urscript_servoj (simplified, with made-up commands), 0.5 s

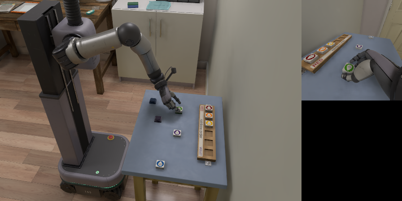R joints 116 -3 27 103 70 69 34, 543 -97 31, 72 2 -70, 0 -100 -3, 25, tips 12 14 104, 12 65 105, 6 37 62, -8 34 55. Torso joints 726. Base. Camera 581 -1036 851, -14 75 -64, 98 17 -1
servoj([2.0329, -0.0443, 0.4692, 1.8005, 1.2193, 1.2098, 0.5992])
rq_move(176)
set_thumb([0.012, 0.014, 0.104])
set_index([0.012, 0.065, 0.105])
set_middle([0.006, 0.037, 0.062])
set_ring([-0.008, 0.034, 0.055])
set_torso([0.726])
set_base([0.000, 0.000, 0.0000])

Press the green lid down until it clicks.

servoj([1.9882, -0.0627, 0.4884, 1.7757, 1.1787, 1.1989, 0.6943])
set_thumb([0.012, 0.013, 0.105])
set_index([0.012, 0.066, 0.105])
